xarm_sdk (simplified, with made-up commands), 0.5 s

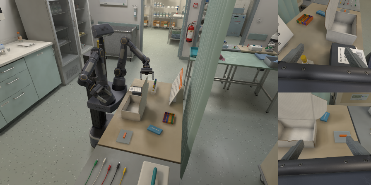R 234 -447 1049, 85 3 -53, 11 -99 12, 110. L 411 52 991, 29 -84 -46, -95 -32 -2, 107. Base. Camera 747 -1361 1771, -24 80 -55, 95 30 3
right.set_servo_cartesian([234.3, -447.3, 1048.6, 166.9, -57.0, 17.2])
right.set_gripper_position(850)
left.set_servo_cartesian([410.5, 51.7, 991.2, -177.8, -62.7, -73.3])
left.set_gripper_position(823)
base.move(0.0, 0.0, 0.0)

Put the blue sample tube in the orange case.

right.set_servo_cartesian([234.7, -447.2, 1049.3, 166.9, -57.0, 17.2])
left.set_servo_cartesian([436.9, 171.8, 975.4, -180.6, -50.8, -55.5])
left.set_gripper_position(290)
